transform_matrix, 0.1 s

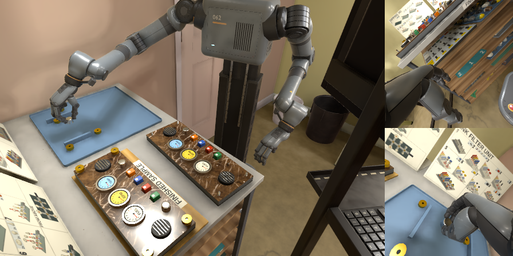R 612 -473 967, 0 0 -100, 91 -41 0, 17, tips 17 29 123, 25 64 124, 6 62 124, -14 43 57. L 252 251 782, 0 0 -100, -87 50 0, 80, tips 17 2 123, 28 -94 124, 6 -95 125, -17 -96 121. Base. Camera 1131 313 1533, -72 -35 -60, -44 90 1
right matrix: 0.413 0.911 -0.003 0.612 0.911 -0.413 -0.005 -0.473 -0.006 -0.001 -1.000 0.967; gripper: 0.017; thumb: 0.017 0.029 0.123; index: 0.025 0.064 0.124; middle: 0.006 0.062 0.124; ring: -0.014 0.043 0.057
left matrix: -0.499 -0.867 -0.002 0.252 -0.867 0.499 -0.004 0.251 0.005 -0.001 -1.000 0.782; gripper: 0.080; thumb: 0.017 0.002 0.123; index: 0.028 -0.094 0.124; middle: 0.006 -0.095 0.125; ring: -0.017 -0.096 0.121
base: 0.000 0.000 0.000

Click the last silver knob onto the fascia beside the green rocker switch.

right matrix: 0.411 0.912 -0.007 0.603 0.912 -0.411 -0.001 -0.411 -0.004 -0.006 -1.000 0.966; gripper: 0.002; thumb: 0.020 0.054 0.114; index: 0.024 0.051 0.120; middle: 0.006 0.049 0.119; ring: -0.013 0.043 0.057
left matrix: -0.499 -0.867 -0.001 0.252 -0.867 0.499 -0.005 0.251 0.005 -0.001 -1.000 0.783; thumb: 0.016 0.001 0.123; ring: -0.016 -0.095 0.121
